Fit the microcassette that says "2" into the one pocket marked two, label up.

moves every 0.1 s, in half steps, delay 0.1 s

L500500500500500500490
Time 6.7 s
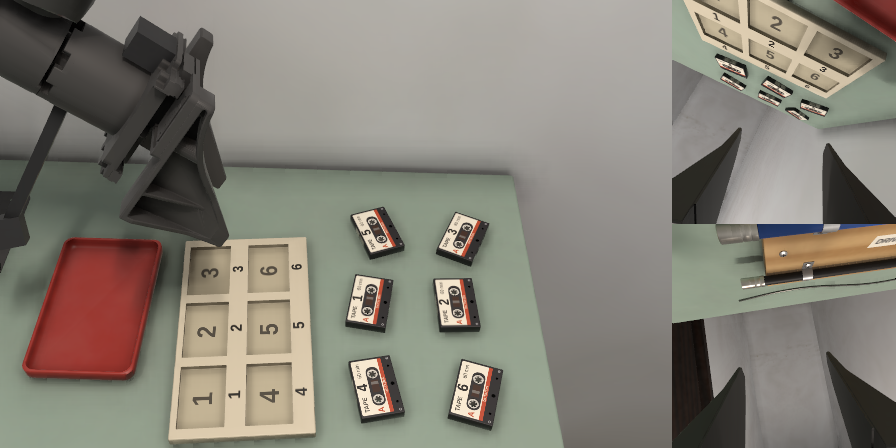C548 R495601200588547508489503599075 L482602349583556495491522597075

L511492503504500499500
L527482507508500500500
L539482508511500510500
L547486504514504521500
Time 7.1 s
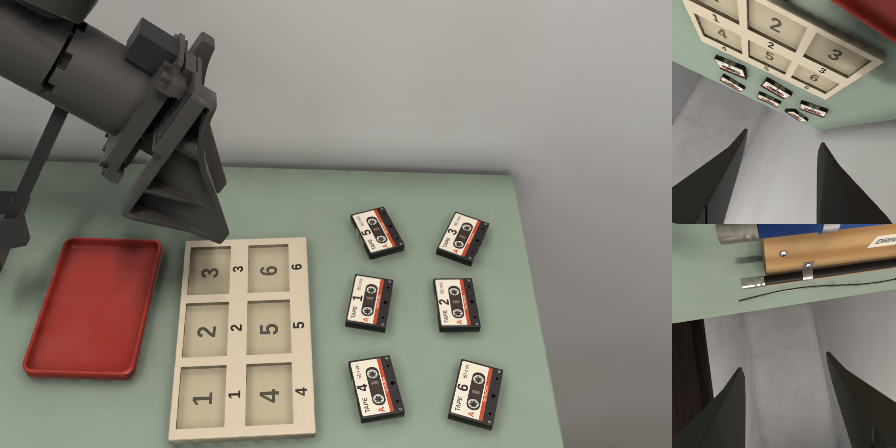C548 R495601200588547509489503599075 L482603349581558495490522597065

L558488499515506533500
L567496494515510541500
L571506495516510552500
L576514496515512556500
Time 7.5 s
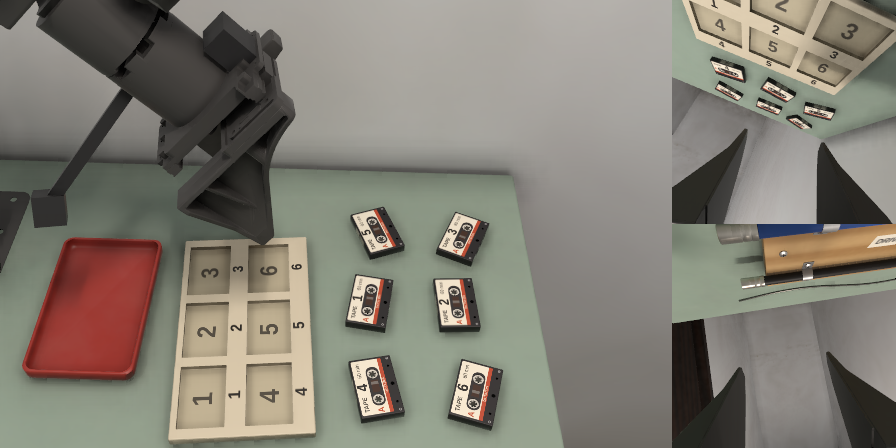C548 R495601200588547509489503599075 L492602348571570495491517598065

L577514494516512558500
L577514492516514560500
L570520491517514562500
L561526494517514562500
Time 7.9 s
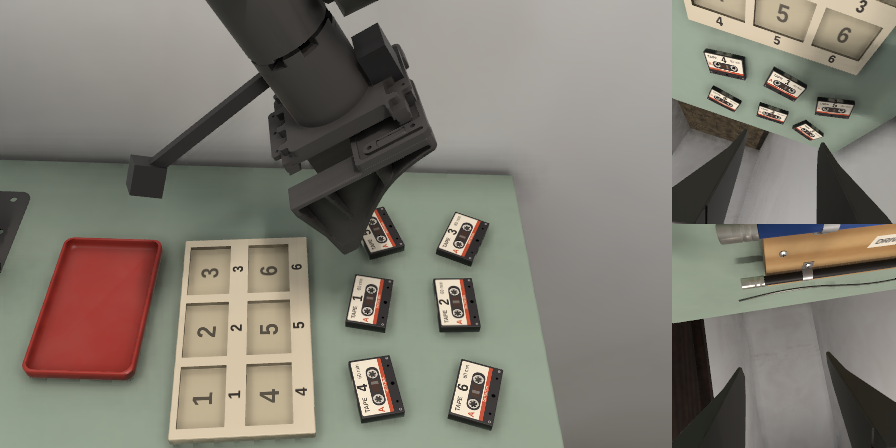C548 R495601200588547509489503599075 L508604346552585495493510599065

L548534495517514564500
L541540497516514566500
L535544499515514564500
L527550501515514562500
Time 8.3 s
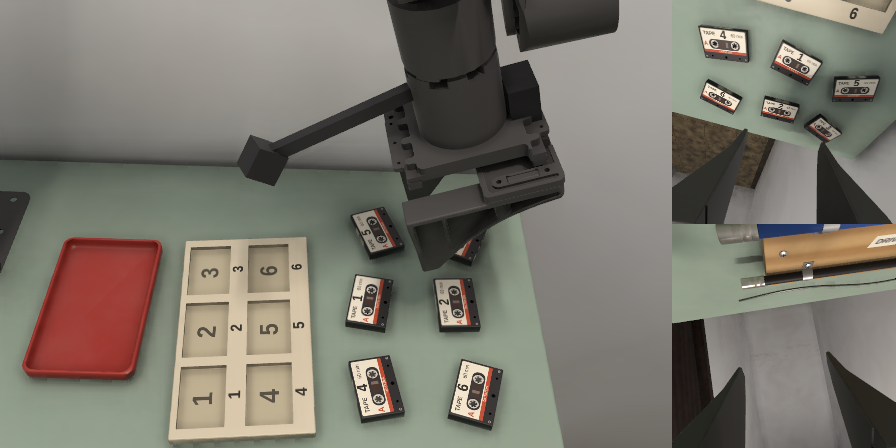C548 R495601200588547509489503599075 L522607344531595497496504600065

L512550505513512555500
L497546505
L483534505509508533500
hold
